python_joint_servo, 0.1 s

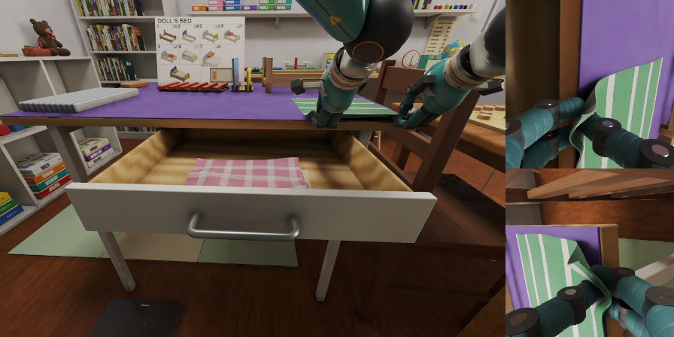R joints 96 79 -87 106 27 -47 -91, 671 -308 799, 78 -4 -62, -62 3 -79, 0, tips 0 0 144, 12 7 148, -12 10 144. L joints 129 10 -115 67 -127 59 111, 671 -125 799, 79 0 -61, 61 1 79, 0, tips 0 -1 144, 12 -12 146, -12 -12 146. Torso joints 368. Base. Head 3 29. Camera 184 5 916, 88 4 -48, 5 -100 0
right.servo_j([1.679, 1.381, -1.523, 1.854, 0.465, -0.821, -1.591])
right.gripper.move(0.000)
right.move_thumb(0.000, 0.000, 0.144)
right.move_index(0.012, 0.007, 0.148)
right.move_middle(-0.012, 0.010, 0.144)
left.servo_j([2.244, 0.174, -1.999, 1.171, -2.208, 1.032, 1.933])
left.gripper.move(0.000)
left.move_thumb(0.000, -0.001, 0.144)
left.move_index(0.012, -0.012, 0.146)
left.move_middle(-0.012, -0.012, 0.146)
torso.move(0.368)
base.move(0.000, 0.000, 0.000)
head.move(0.050, 0.500)

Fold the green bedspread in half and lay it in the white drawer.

right.servo_j([1.672, 1.382, -1.522, 1.859, 0.456, -0.823, -1.583])
right.move_thumb(0.000, 0.022, 0.129)
right.move_index(0.012, -0.018, 0.135)
right.move_middle(-0.012, -0.002, 0.139)
left.servo_j([2.255, 0.171, -2.020, 1.182, -2.200, 1.025, 1.953])
left.move_thumb(0.000, -0.013, 0.137)
left.move_index(0.012, -0.001, 0.142)
left.move_middle(-0.012, -0.001, 0.142)
head.move(0.050, 0.498)
